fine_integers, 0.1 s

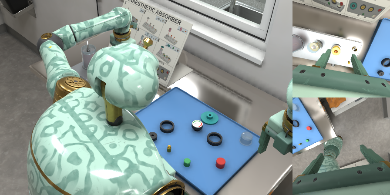R 331 -279 361, 0 0 -100, -5 -100 0, 110. L 419 533 149, 4 1 -100, 15 -99 0, 62. Base. Camera -208 -497 993, 44 61 -66, 81 -58 0
33106,-27924,36118,31376,-739,-12,11000,41899,53348,14945,-31263,-2419,-669,6166,0,0,0

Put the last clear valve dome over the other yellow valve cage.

33099,-27935,36126,31384,-740,-3,11000,43758,48234,14446,-31293,-2425,-960,6166,0,1,1
